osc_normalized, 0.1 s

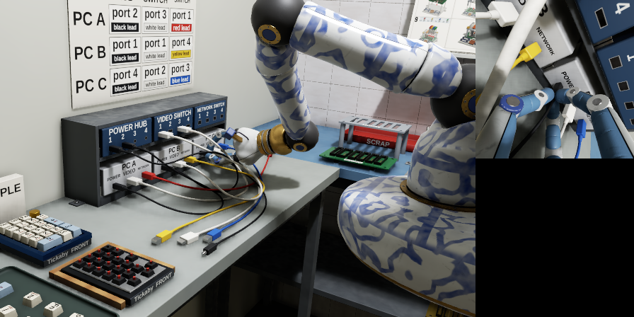R 621 -84 41, 93 5 -35, 22 -85 47, 3, tips 0 -10 147, 8 5 145, -10 2 146. Base. Camera -35 862 383, 50 -82 -29, -84 -54 6

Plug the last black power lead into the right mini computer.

[0.000, 0.000, -0.007, 0.000, 0.000, 0.000, 1.00, 0.000, 0.000, 0.000, 0.000, 0.000, 0.000, 0.000, 0.000, 0.000, 0.000, 0.000, 0.000]
